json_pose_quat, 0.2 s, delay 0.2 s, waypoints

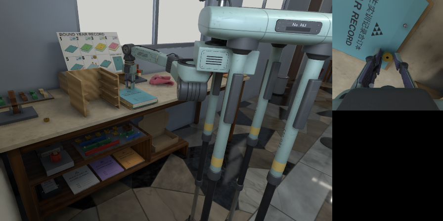R 604 -552 62, 0 0 -100, 96 -28 0, 32. Base. Camera 300 802 521, 3 -91 -42, -100 -6 6
{"arm": {"position": [0.604, -0.552, 0.062], "rotation": [0.002, 0.800, 0.600, 0.000], "gripper": 0.032}, "base": [0.000, 0.000, 0.000]}

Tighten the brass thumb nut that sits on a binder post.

{"arm": {"position": [0.604, -0.551, 0.062], "rotation": [0.000, 0.353, 0.936, 0.001]}}
